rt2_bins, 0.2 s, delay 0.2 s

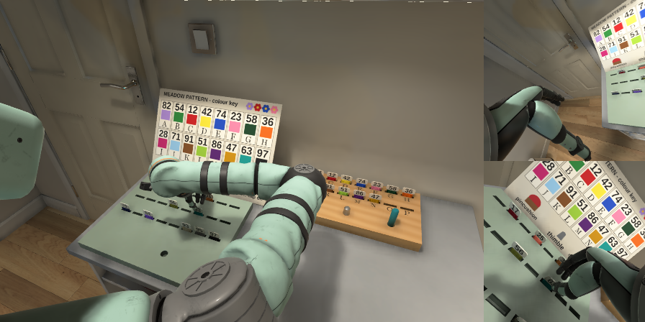R 542 -199 64, 0 0 -100, 83 -56 0, 13, tips 13 26 105, 20 52 105, 6 52 105. L 447 124 344, 0 0 -100, -98 -19 0, 81, tips 13 10 103, 18 -89 104, 3 -90 105. Base. Camera -72 -242 639, 80 -12 -59, -18 -98 -5

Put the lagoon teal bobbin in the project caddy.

0 128 128 124 128 128 128 250 128 129 128 128 127 128 128 126 128 128 128 128 128 128 128 0 128 128 128 128 128 128 128 128 128 128 128 128
